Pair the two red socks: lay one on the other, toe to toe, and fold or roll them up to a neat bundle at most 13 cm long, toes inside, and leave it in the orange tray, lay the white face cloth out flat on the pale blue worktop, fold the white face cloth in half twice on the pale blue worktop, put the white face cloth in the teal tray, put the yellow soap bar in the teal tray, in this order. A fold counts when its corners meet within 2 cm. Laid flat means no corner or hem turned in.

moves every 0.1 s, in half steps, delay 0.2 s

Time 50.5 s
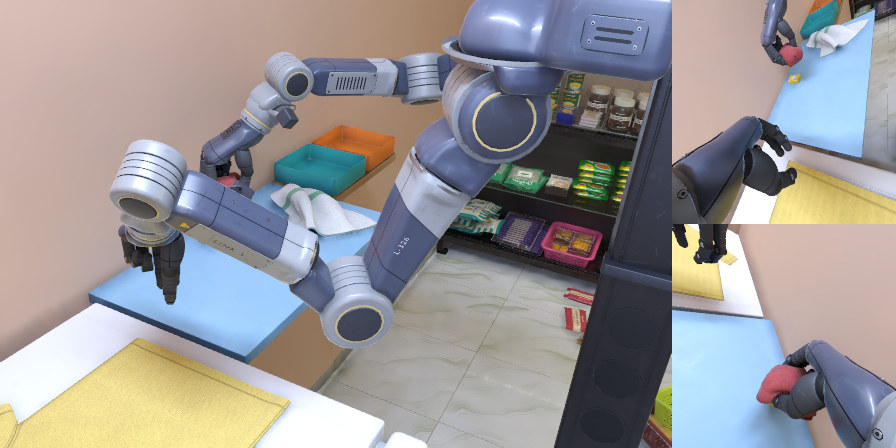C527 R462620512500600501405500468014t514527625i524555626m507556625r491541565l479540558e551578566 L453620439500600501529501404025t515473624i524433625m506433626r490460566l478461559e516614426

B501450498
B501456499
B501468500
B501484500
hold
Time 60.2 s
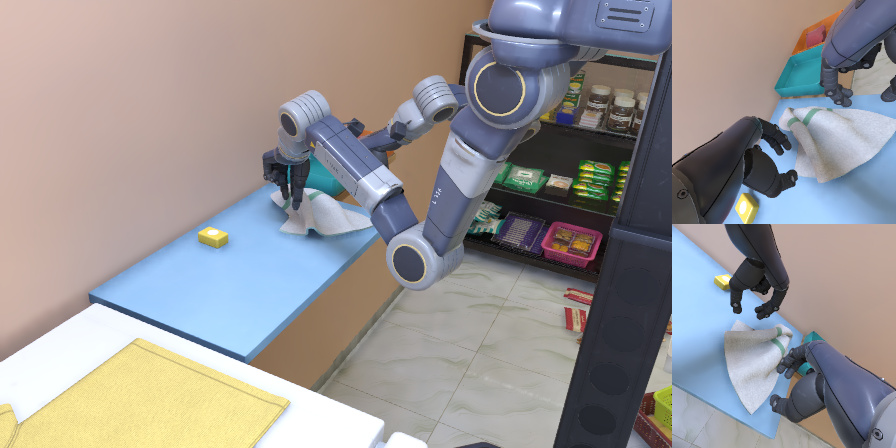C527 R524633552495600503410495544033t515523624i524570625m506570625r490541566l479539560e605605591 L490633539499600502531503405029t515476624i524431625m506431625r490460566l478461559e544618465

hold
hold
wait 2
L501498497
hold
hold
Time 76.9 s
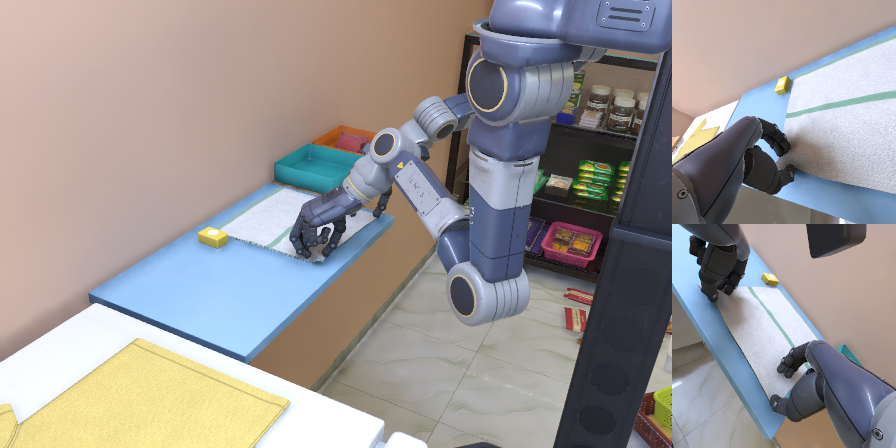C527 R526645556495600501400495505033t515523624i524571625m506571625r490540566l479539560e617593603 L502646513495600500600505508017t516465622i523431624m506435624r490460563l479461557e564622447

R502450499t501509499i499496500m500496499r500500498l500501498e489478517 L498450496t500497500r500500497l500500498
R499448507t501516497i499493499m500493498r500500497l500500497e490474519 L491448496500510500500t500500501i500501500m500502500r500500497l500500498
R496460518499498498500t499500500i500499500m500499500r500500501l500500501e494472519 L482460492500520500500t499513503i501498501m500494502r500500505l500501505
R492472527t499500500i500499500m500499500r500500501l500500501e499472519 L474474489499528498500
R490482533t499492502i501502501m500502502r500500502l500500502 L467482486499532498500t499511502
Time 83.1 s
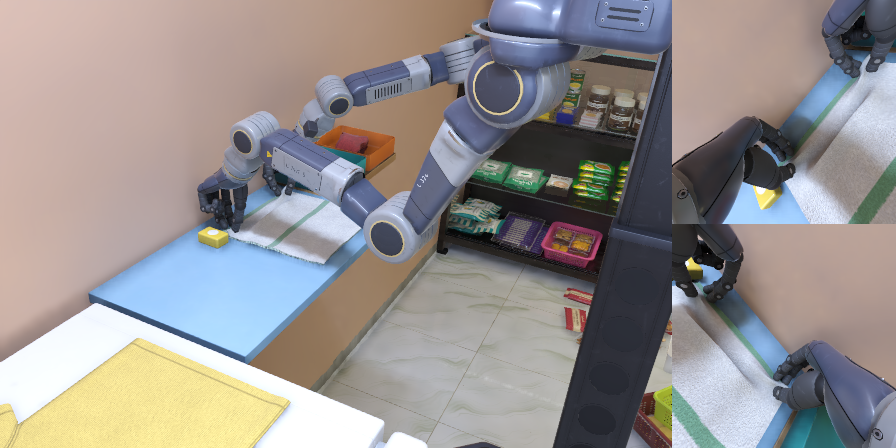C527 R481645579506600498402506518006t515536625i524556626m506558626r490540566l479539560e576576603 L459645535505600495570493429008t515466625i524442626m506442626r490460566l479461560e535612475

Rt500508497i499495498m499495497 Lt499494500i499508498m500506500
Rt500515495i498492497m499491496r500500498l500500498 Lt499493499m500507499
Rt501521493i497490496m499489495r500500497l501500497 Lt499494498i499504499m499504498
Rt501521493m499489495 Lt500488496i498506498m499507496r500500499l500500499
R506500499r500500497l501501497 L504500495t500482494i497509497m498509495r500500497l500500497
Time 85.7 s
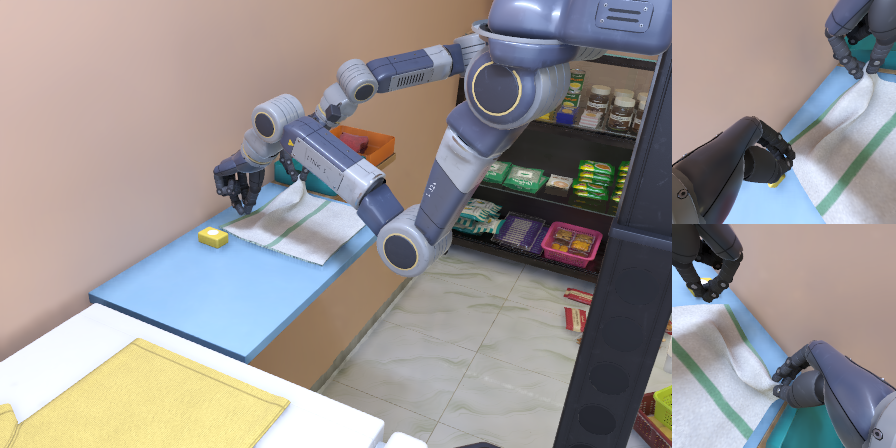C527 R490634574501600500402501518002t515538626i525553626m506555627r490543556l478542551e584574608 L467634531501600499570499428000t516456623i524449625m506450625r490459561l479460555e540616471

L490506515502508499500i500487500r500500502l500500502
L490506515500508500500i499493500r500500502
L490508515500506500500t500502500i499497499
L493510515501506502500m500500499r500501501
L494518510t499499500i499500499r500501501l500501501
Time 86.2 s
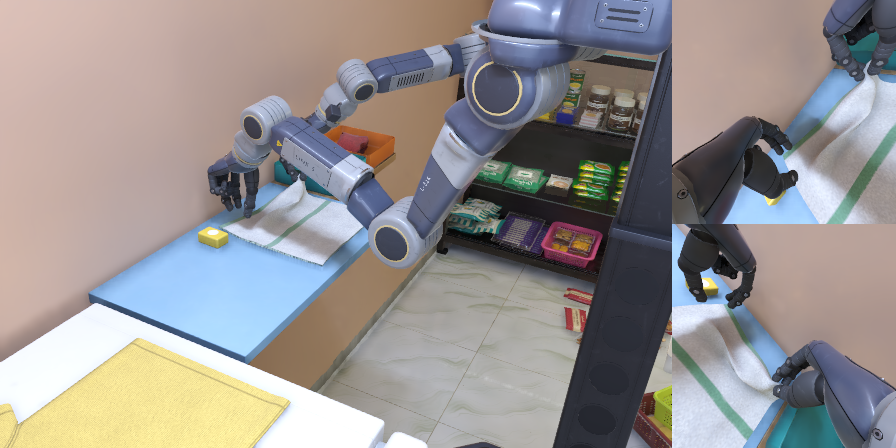C527 R490634574501600500402501518002t515538626i525553626m506555627r490543556l478542551e584574608 L464637536501600498565498424032t516477624i525430626m506429626r490459564l478460558e536614474

L497528504500502500500
L498532501
L502532499
L504520498l501500500
Le504498507
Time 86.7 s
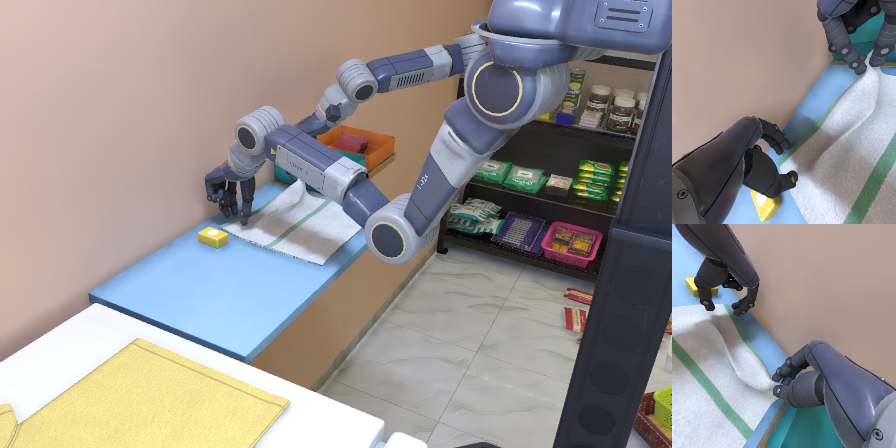C527 R490634574501600500402501518002t515538626i525553626m506555627r490543556l478542551e584574608 L462642539501600498562498422032t515477624i523429625m506429625r490460566l478461559e536613474

L502500499
Lt501495500i500502500m500502500r500500499l500500499
Lt501491499i500504500m500504499r500500497l500500497
Lt501487497i500506499m500506498l501500497
Lt501487497i500507499m500507498r500500497
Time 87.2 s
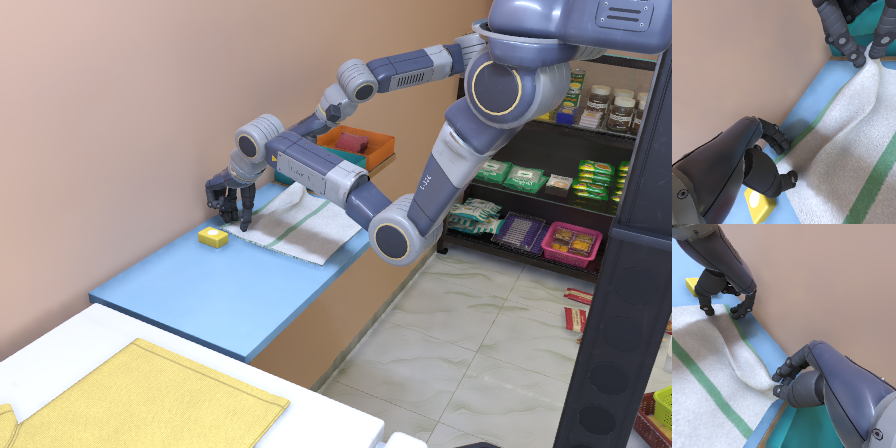C527 R490634574501600500402501518002t515538626i525553626m506555627r490543556l478542551e584574608 L462645539501600499562498422031t515476624i523430625m506430625r490460566l479461559e537613475

L503500496t501490497i499506499m500506499r500500497l501499497
Lt500493498i499505499m500505499
L503498496i500504499m500504500r500500497
L503498496t500497500m500503500r500500497l500500498
L503498496t500497500i500503500m500503500l500500498
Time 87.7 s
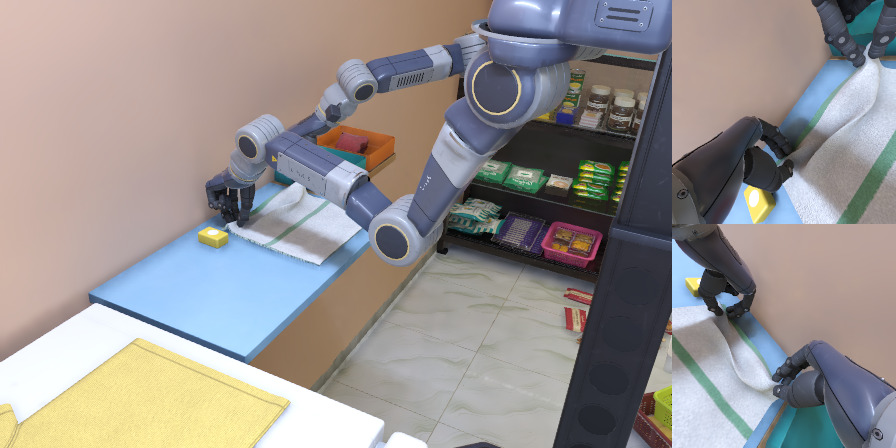C527 R490634574501600500402501518002t515538626i525553626m506555627r490543556l478542551e584574608 L462646539501600498562498422006t516460621i523438624m506439623r490460561l479460555e537613474

L503498496t500497500r500499497l500500498
L503498496t500496499i500504499m500503499l500499498
L503498496t500495499i500504499m500504499
L503498496r499499499
L503500496l500499499
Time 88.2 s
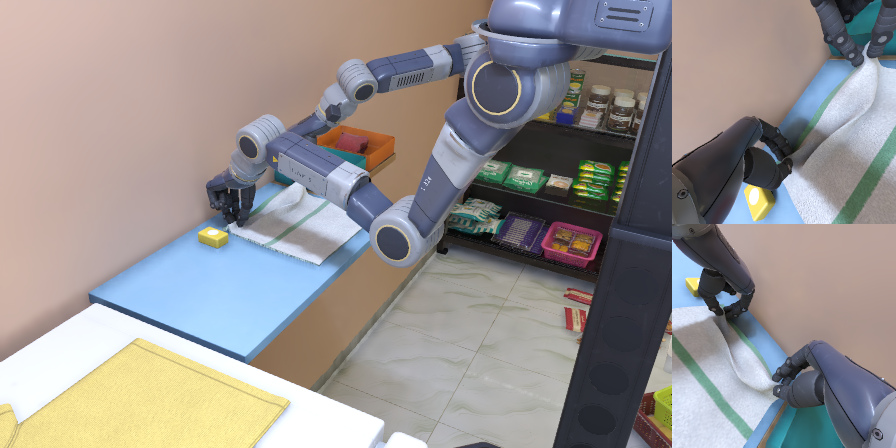C527 R490634574501600500402501518002t515538626i525553626m506555627r490543556l478542551e584574608 L462646538501600498562498422001t516458621i523441624m506442623r490459557l479460552e537614474

L503500496t500494498i499505499m500504499r499498499
hold
Lm500505499
Lm500505498
Lt500493498i499505499
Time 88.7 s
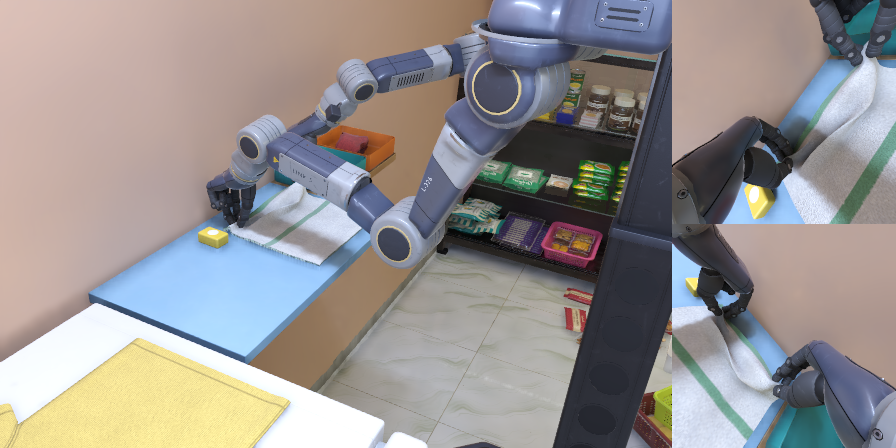C527 R490634574501600500402501518002t515538626i525553626m506555627r490543556l478542551e584574608 L462646538501600498562498422001t516458621i523442624m506442624r490457556l478458551e538614474

Lm500505498
hold
Lt500492497i500506498m500506498
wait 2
Lt500491497i499506498
L506488494500498500500
L515466490503490501500
L524450485505480504500
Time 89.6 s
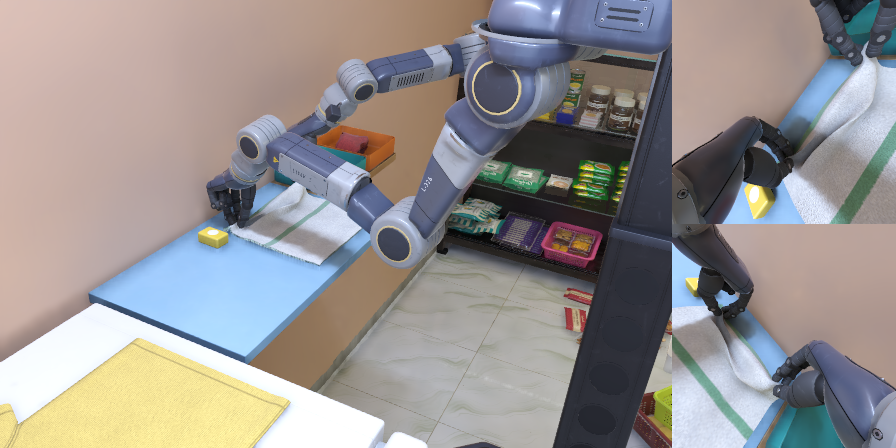C527 R490634574501600500402501518002t515538626i525553626m506555627r490543556l478542551e584574608 L462646538501600498562498422000t517458622i524443625m507443625r490457556l478458550e538614474

L530448477508474507500m499507497
L528458476508476507500
L516478487
hold
L498500501500500500500
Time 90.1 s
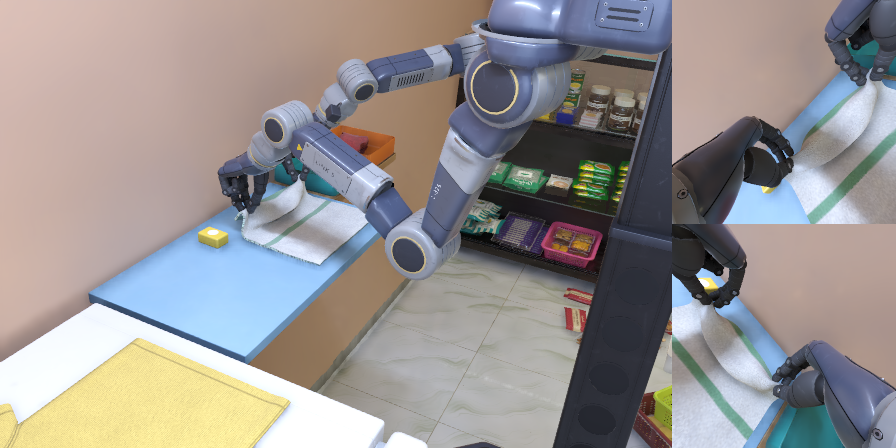C527 R490634574501600500402501518002t515538626i525553626m506555627r490543556l478542551e584574608 L468635533496600503575505434000t517458622i524443625m506444624r490457556l478458550e544617470

L499500498
hold
hold
hold
hold
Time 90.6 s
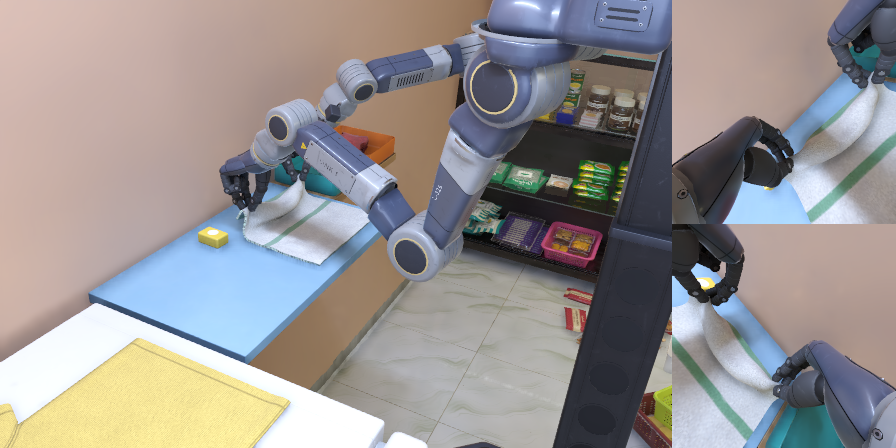C527 R490634574501600500402501518002t515538626i525553626m506555627r490543556l478542551e584574608 L468634533496600504576506435000t517458622i524443625m506444624r490457556l478458550e545617470

R530482484501500511500 L525484479501502502500
R558468468503502519500 L551468461503502505500
R574474460504502520500e566526507 L567472452508502510500
R575488459504500516500e563528502 L571488450510502510500
R572508461503500514500e564540492 L569508451510502510500i499507498
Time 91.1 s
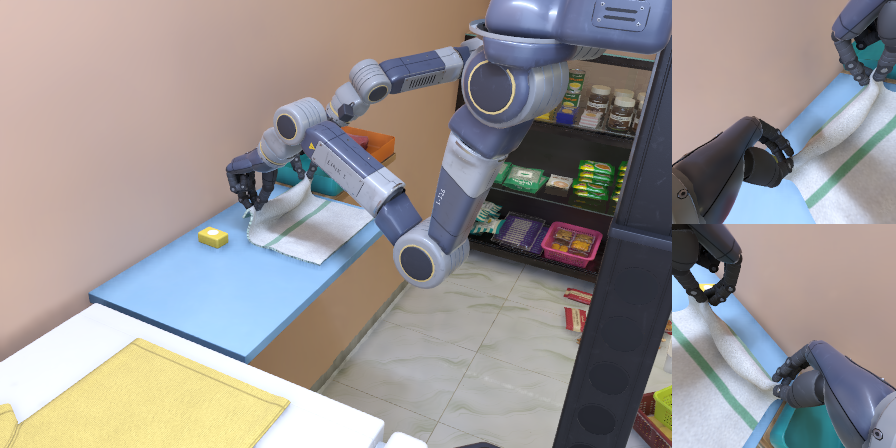C527 R495631571494600501402494519002t515538625i525553626m506555627r490543556l478542551e591576609 L473631529494600505575508434000t517458622i524443625m506444624r490457556l478458550e548619466

R566524462503500514500e567548481 L564524454510502510500
R557536467502500512500e566548475 L556538460509502509500
R549544473503500510500e560544472 L549544464508502507500t500490497
R537548480502500508500e547536474 L537548473506502506500
R525542484 L524544482505502504500
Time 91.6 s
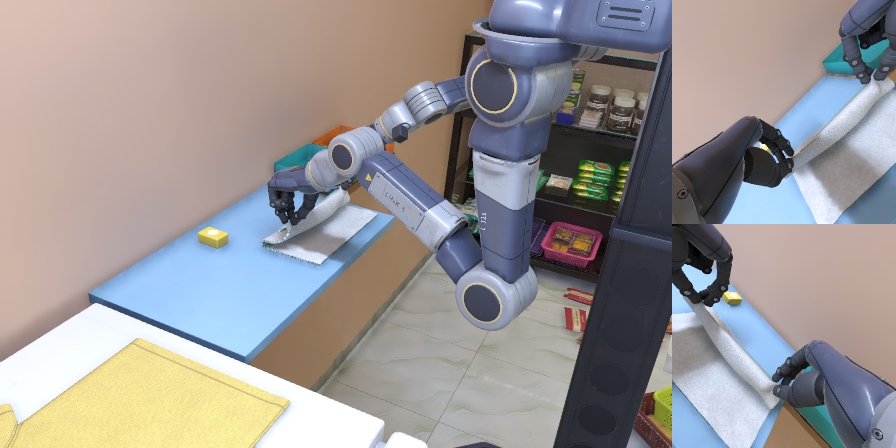C527 R514634562479598504404478519001t515538625i525553626m506555627r490543556l478542551e610587607 L491634518484598514572521434000t517458622i524443625m506445624r490457556l478458550e569622444

R514526492501500502500 L513526491i498508497m500506497
R504510498 Lt499490496
L499500498
hold
hold
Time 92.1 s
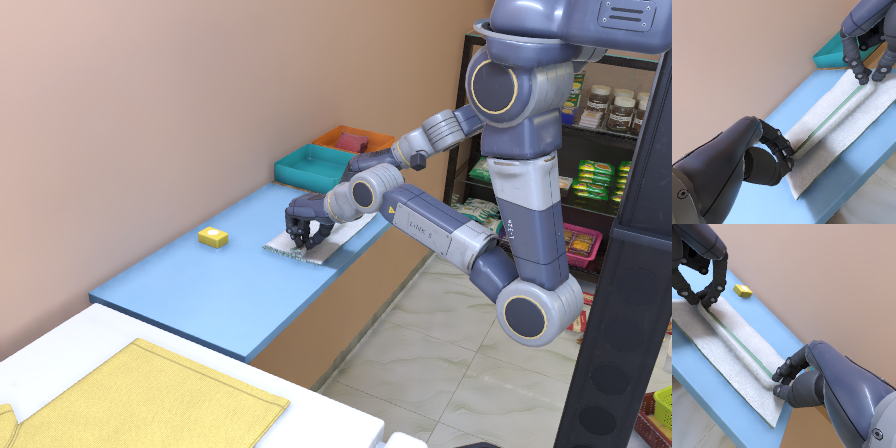C527 R520643558474597505405474519001t515538625i525554626m506555627r490543556l478542551e618594602 L497642514481597518571526434000t517457623i524443625m506445624r490457556l478458550e579619434

hold
hold
L499500498
hold
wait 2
Re509510491
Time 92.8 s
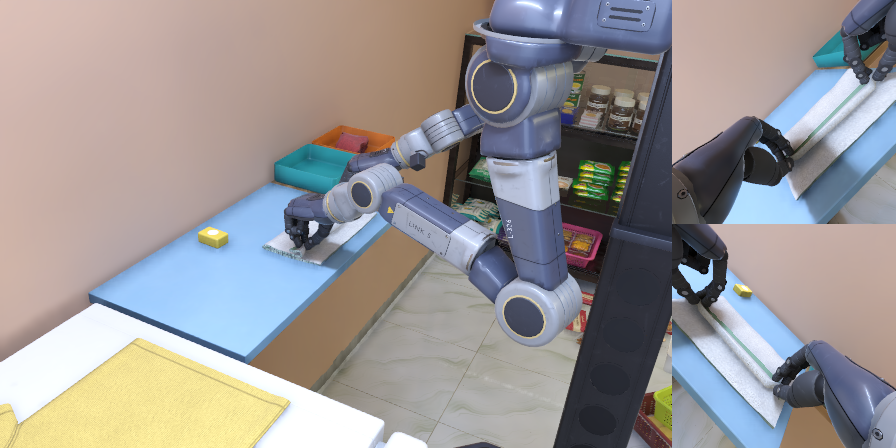C527 R520643558475597505405474519001t515538625i525554626m506555627r490543556l478542551e618594602 L497643514481597518571526434000t517457623i524443625m506445624r490457556l478458550e578619434

Re525530470
Re536544453
Re537548446
Re532544442
Re528540439
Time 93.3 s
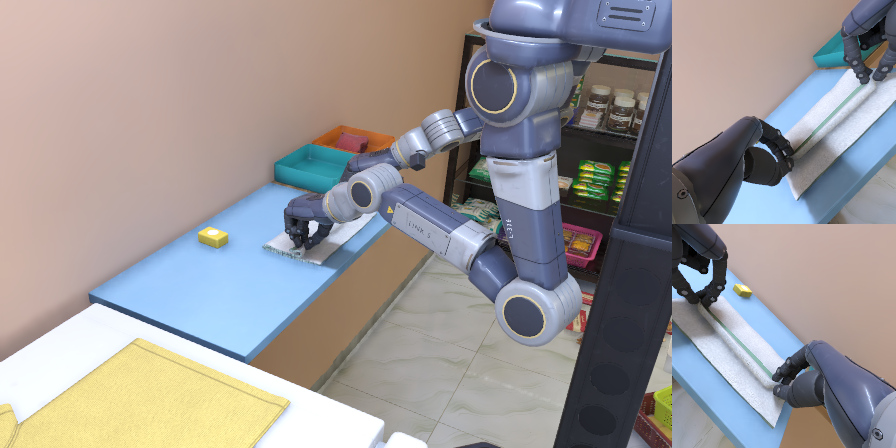C527 R520643558475597505405474519001t515538625i525554626m506555627r490543556l478542551e623599596 L497643514481597518571526434000t517457623i524443625m506445624r490457556l478458550e578619434

Re526538438
Re521536438
Re517530439
Re514526438
Re510524440
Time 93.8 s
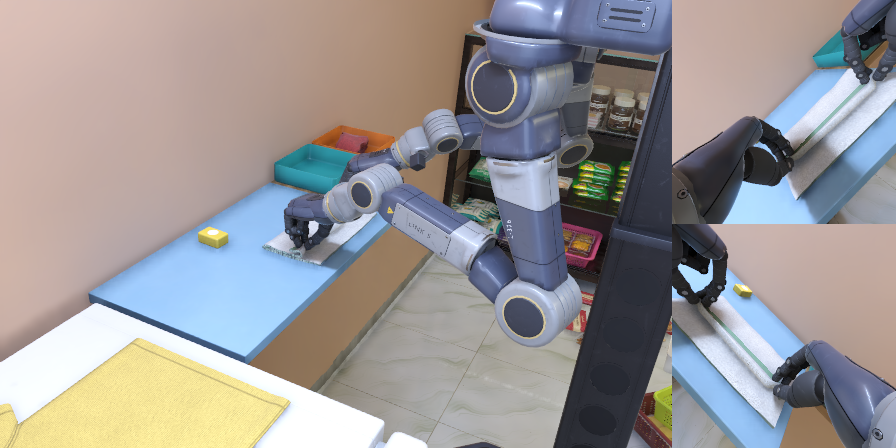C527 R520643558475597505405474519001t515538625i525554626m506555627r490543556l478542551e631610580 L497643514481597518571526434000t517457623i524443625m506445624r490457556l478458550e578619434

R500498500t501517494i497491497m500492495r500500501e505516459 Lt499492497i498506498m500505498r500500501l500500501
R498496501t500505497i498500499m500500497r500499502l500500502e498504488 L500496500t499502500i499500499m500498500r500501504l501502502
R500496500t500492499i499510499m500510498r500499505l501497505e497498506 L498494501t498513501i500492500m500490501r500502509l501502504
R501496502t499487499i499514499m499512499r500498505l501498505e496496514 L498496501t498517502i500490500m500487501r500501506l501502505
R499494503t500485500i499515499m499512500r500499504l500499503e497498511 L500496500t498516501i500490500m500488501l500501504
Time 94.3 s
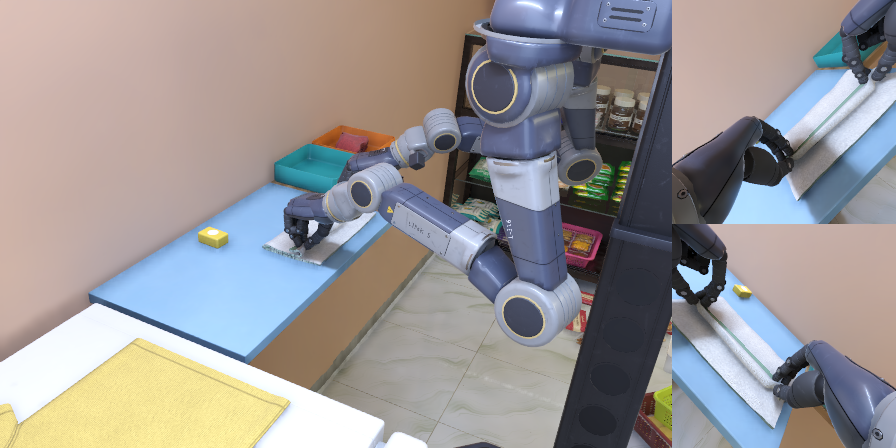C527 R519642558475597505405474518003t515538625i525555627m507557626r490543557l478541552e633615568 L496642514481597518571526434000t517458623i523442625m506444624r490458558l478459552e578619434

R499494498t500491500i499508499m500506500l500500502 L500494500t499508500i500495500m500494500r500500502
R499494498t500497500i500502500m500502500r500500502l500500502 Lt500503500m500499500l500500502
R499494498r500500502 L500496500r500500502
R499486498500498504500r500500502l500500502 L498486501502500504500r500500501l501500502
R498472501502500508500r500500502 L497470499507500508500r500501501
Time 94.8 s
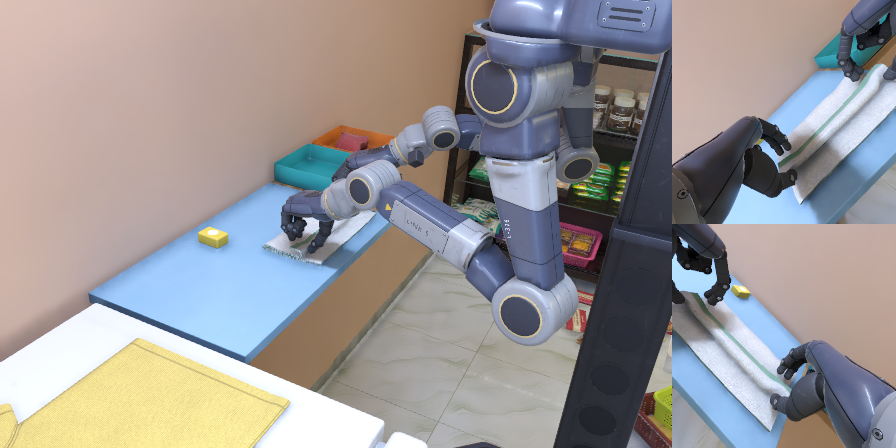C527 R519641559475597505405474519030t515525624i524569625m506569625r490541563l478539557e632615569 L496641514481597518571526434028t515475624i523432625m506431625r490459565l478461557e577619435

R498460508502498512500 L497460504509504509500l501500502
R500456516502494512500r500499501l501500501 L498456513508510510500l500500501
R502462529502488508500r500499501 L496460525504518507500
R502474542501480502500 L495470537500528500500
R502482549500476500500 L496478543496534497500
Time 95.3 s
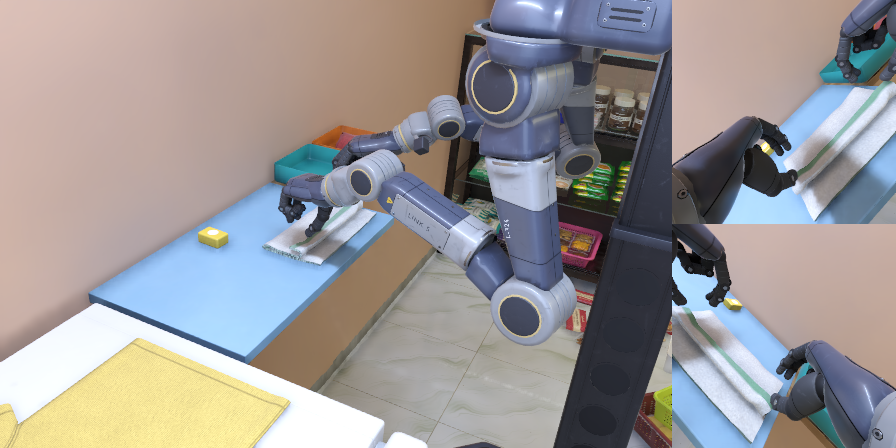C527 R518632562466594505407466515029t515525624i524568626m506569625r490541565l479539559e633613572 L495632517476594524565534432028t515475624i523432625m506432625r490460566l479461559e577619436

R503482551499476498500e508436589 L497478545496536497500
R504480550501478497500e506422590 L498478542496536497500
R505480547501476497500e502404592 L498478542496536497500
R505482547499476498500 L498480542496536497500
R504482548498478496500 L498480542495534496500
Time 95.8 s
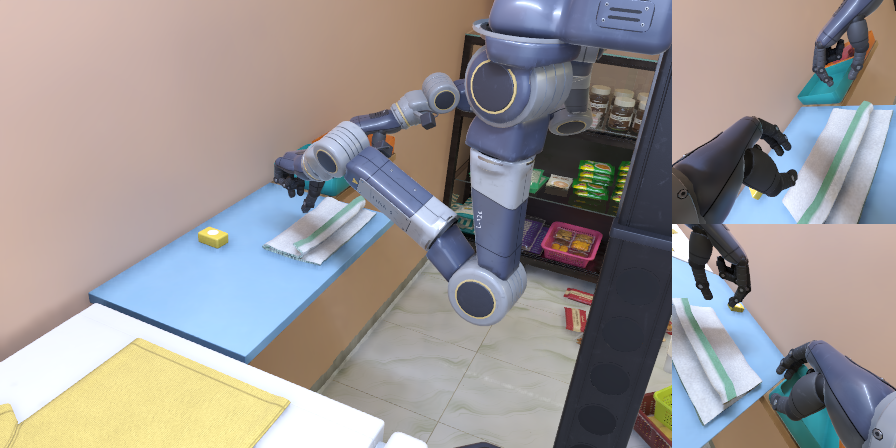C527 R518627575468595499406468494029t515525624i524568626m506569625r490540566l479539560e635598594 L493626529486595527540531414028t515475624i523432625m506432625r490460566l479461559e565622450

R504486545500478496500 L503484539494534497500
R506488540500478496500 L511490537491534500500
R508490536502478495500 L517494536490534503500
R511492533503478494500 L522494536489534501500
R510494531503476494500 L524496535489534501500
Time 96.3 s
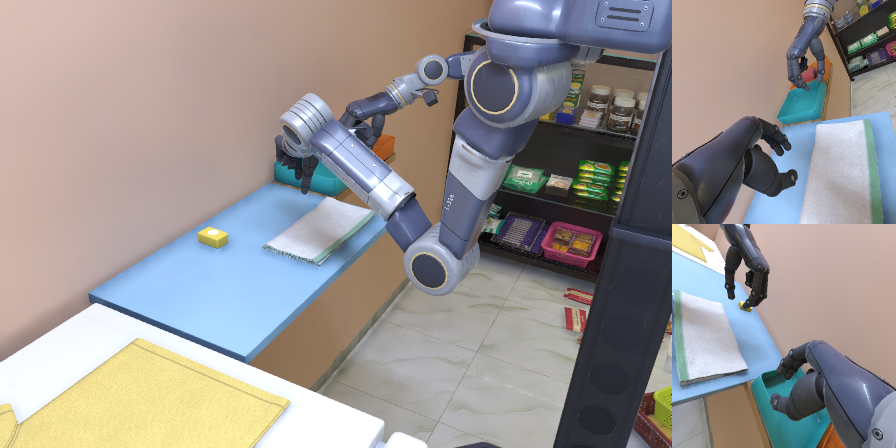C527 R519624589473596492408472473029t515525624i524568626m506569625r490540566l479539560e633571612 L495622541496597524510524403028t515475624i523432625m506432625r490460566l479461559e550620465

R508494532502476495500e486504503 L522498536489534501500
R508494532501478493500 L522498536489534501500
R508494532502478492500 L522496536489534501500
R509496534505476493500 L522496536489534501500
R509494534503476494500 L522496536489534501500
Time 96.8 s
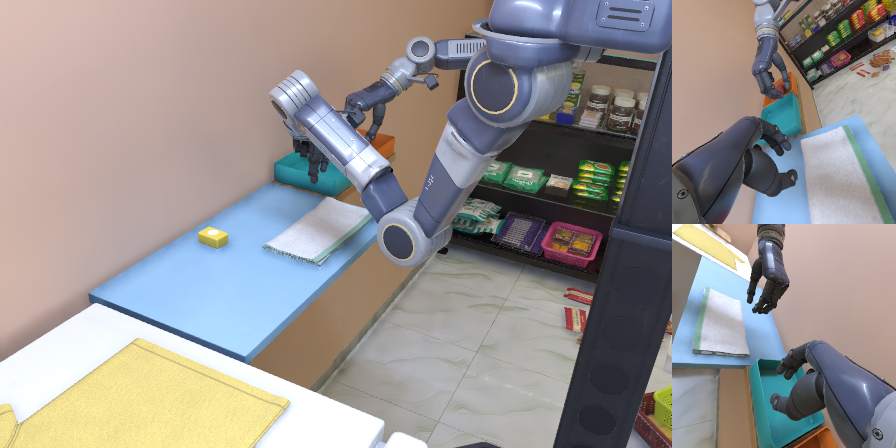C527 R522622598481598489414478453029t515525624i524568626m506569625r490540566l479539560e630571612 L501622551501599513477513404028t515475624i523432625m506432625r490460566l479461559e540614475

R506494524502484495500 L517498527494526501500
R503496510 L508498511498512501500
R502498499502498499500
hold
hold
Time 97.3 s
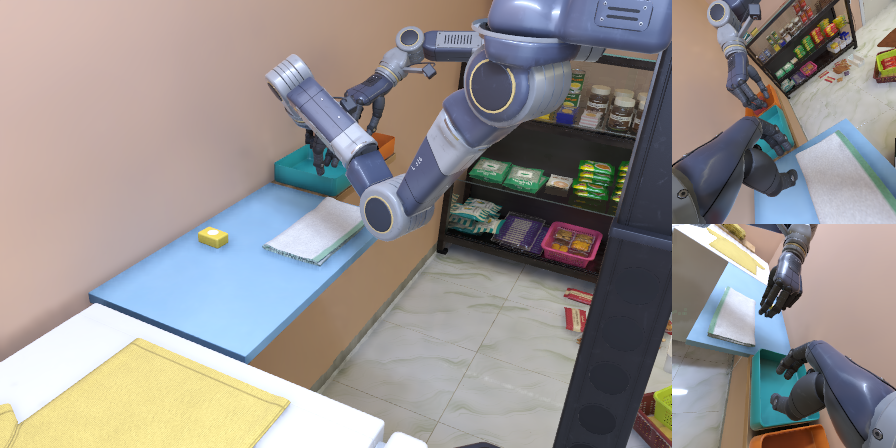C527 R523621605486598489421482441029t515525624i524568626m506569625r490540566l479539560e624570614 L504622558503600506456507410028t515475624i523432625m506432625r490460566l479461559e534608483

hold
R501500497
hold
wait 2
L532526508489500506500t500501500i500499500m500499500
L558554518478502510500
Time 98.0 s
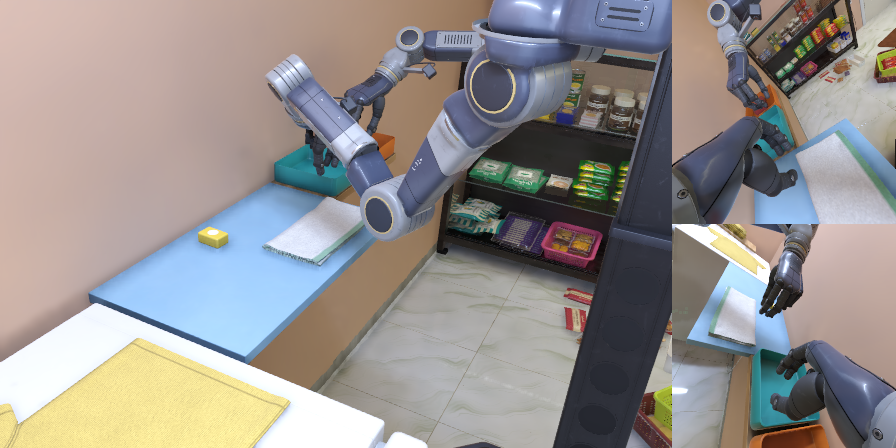C527 R523621605486598489421483441029t515525624i524568626m506569625r490540566l479539560e624570614 L504622558503600506457507410028t515475624i523432625m506432625r490460566l479461559e534608483

L563570520476502511500
L552570515482502510500
L529546507491500505500
L509514500
hold
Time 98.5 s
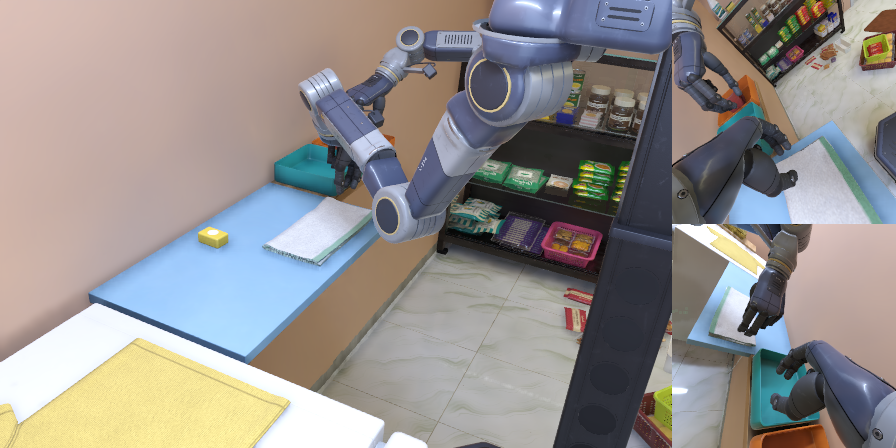C527 R523621605486598489421483441029t515525624i524568626m506569625r490540566l479539560e624570614 L516636562496599490456489411030t515476624i524431625m506431625r490460566l479461559e539610483

R500498496
L502502499
L500518500503500501500
L500534500
L499536498
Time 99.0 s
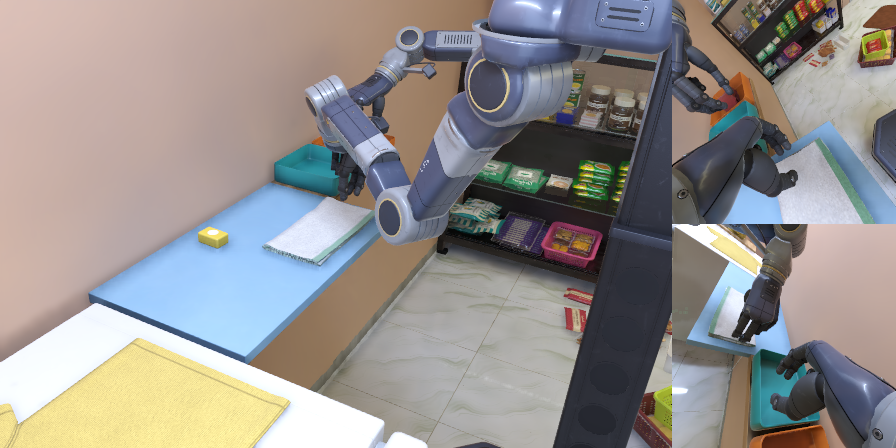C527 R523621605486598489421483441029t515525624i524568626m506569625r490540566l479539560e624570614 L517638562495599489456488411030t515476624i524431625m506431625r490460566l479461559e540611483

L501526497
L501514497
hold
hold
L500500496t500495500i500503500m500504500
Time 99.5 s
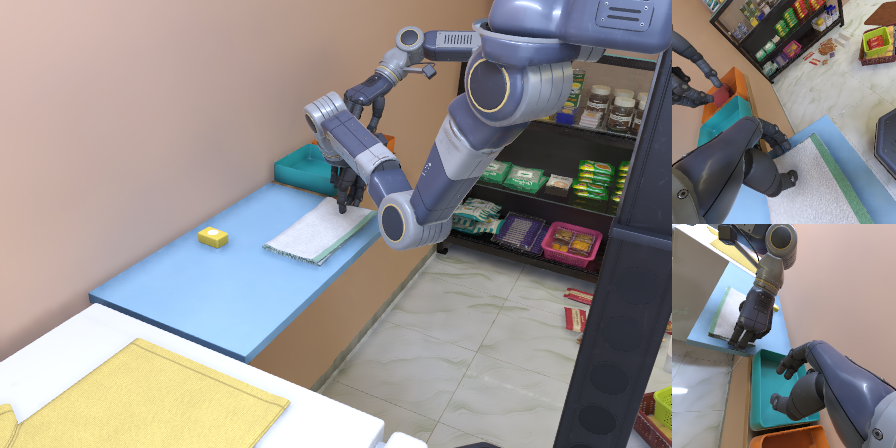C527 R523621605486598489421483441029t515525624i524568626m506569625r490540566l479539560e624570614 L517646563495599490456489411030t515476624i524431625m506431625r490460566l479461559e541612481

L500500496502500499500i500504500m500505500
L499500494t500495500i500504500
Lt500495500i500504500m500505500
L500500496t500495500i500504500m500505500
L500500496t500495500i500504500m500505500
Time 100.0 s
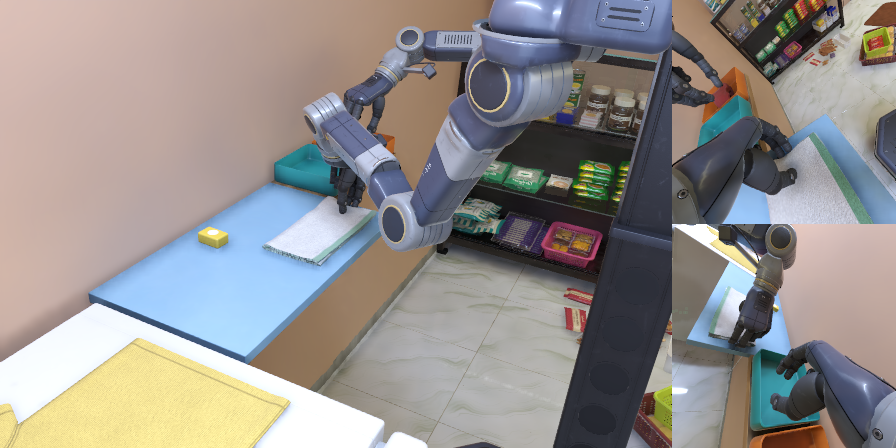C527 R523621605486598489421483441029t515525624i524568626m506569625r490540566l479539560e624570614 L517646562495599491456490411023t515473625i524434625m506436625r490460566l479461559e541612481

L500500496t500494500i500505500m500505500
L500500496t500493499i500505500m500505500
L500502496t500493499i500505500m500506500
L500502496t500492499i500505500m500506499
L500500496t500498499i500505500m500507499
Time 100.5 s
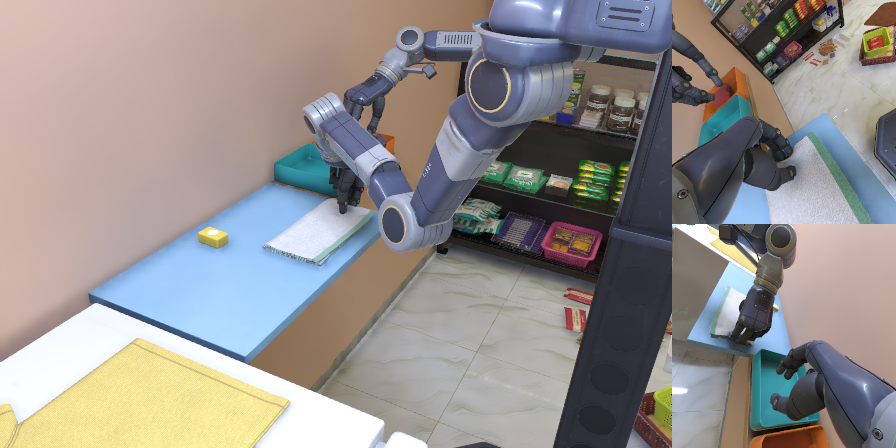C527 R523621605486598489421483441029t515525624i524568626m506569625r490540566l479539560e624570614 L516645561495599491456490411012t515469625i524441625m506442626r490460566l479461559e541612481

L500502496i500505500m500507499
L500502496i500506500
Li500506499m500507499
Li500507499
Lt500492498i499504498m499505497
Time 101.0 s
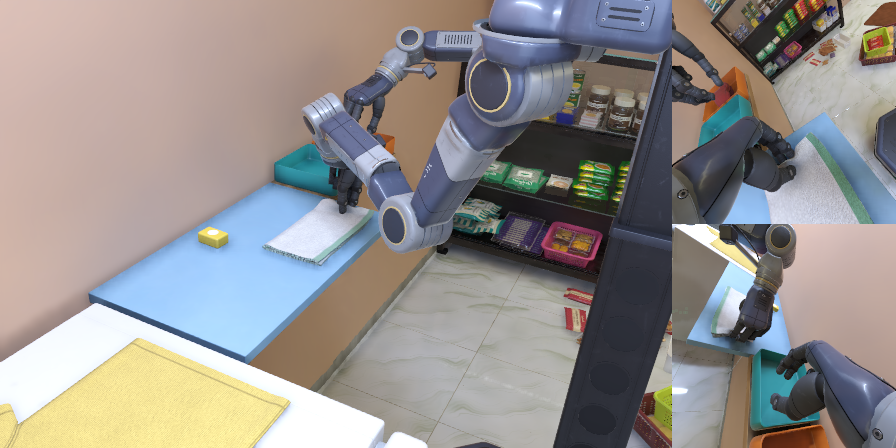C527 R523621605486598489421483441029t515525624i524568626m506569625r490540566l479539560e624570614 L516645561495599491456490411006t515469625i524447626m507448626r490460566l479461559e541612480

Lt501485496i498506498m499507496r500500497l501499498
L498494492t502479494i497507497m499509495
L492474481504502498500r500500497l501499497
L485456469509502495500r500500497
L482450462511502494500t502481494i498507497m498508496l500500498
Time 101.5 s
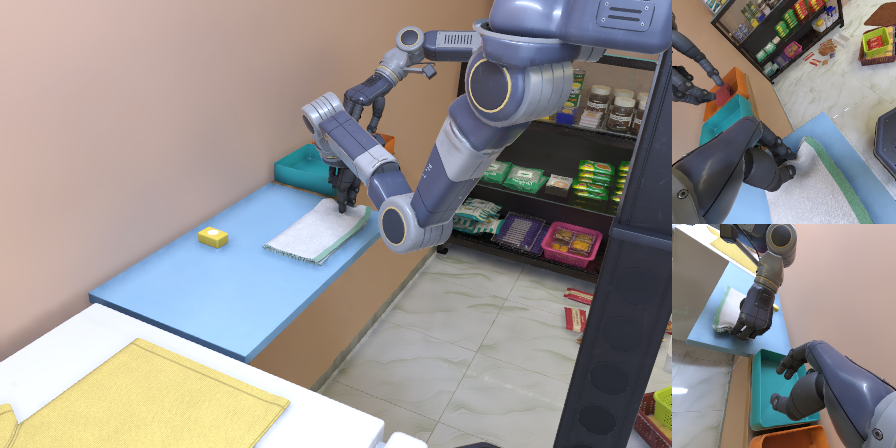C527 R523621605486598489421483441029t515525624i524568626m506569625r490540566l479539560e624570614 L516644560495599491456490411001t515467625i523452625m507452625r490460563l479460557e541613480

L484458463511502494500r500500497l500500498
L492476477r500500497l500500498
Ll500499498
Lr500499497l500499498
L500500500l500499498
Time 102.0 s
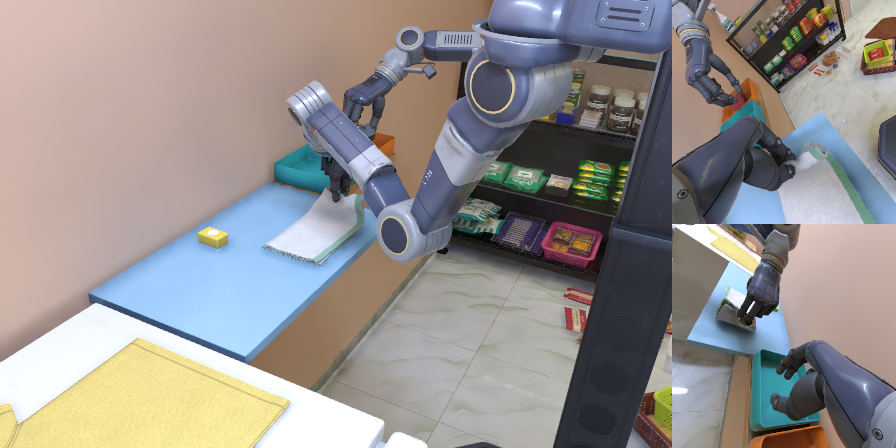C527 R523621605486598489421483441029t515525624i524568626m506569625r490540566l479539560e624570614 L512635553499600499454499411000t514467625i523453625m505452625r490460560l479460554e540614477

Ll500499498
Lr500499499
L496494489502500499500
L482482462509502495500r500499499e505506488
L467472436518504490500r500499499
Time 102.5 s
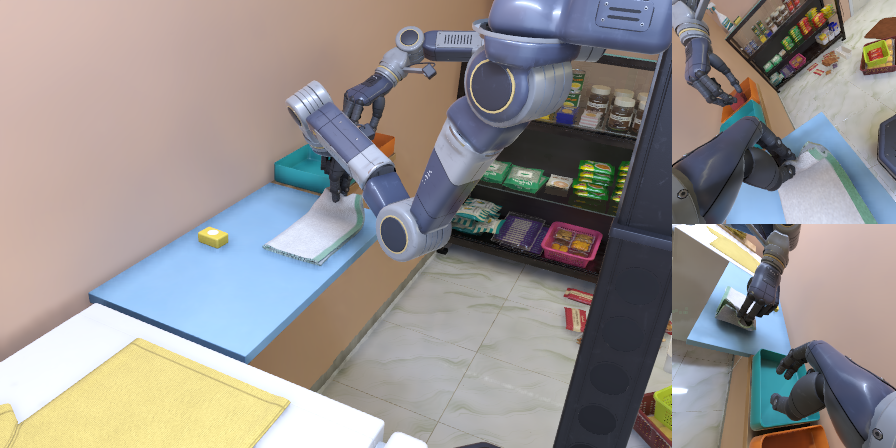C527 R523621605486598489421483441029t515525624i524568626m506569625r490540566l479539560e624570614 L512635553499600499454498411000t514467625i523453625m505452625r490459557l478458551e540614477

L460476422521504488500
L458486418523502488500r500499499
L458500418522502486500
L459514420520502487500t502481494
L461530428519502489500
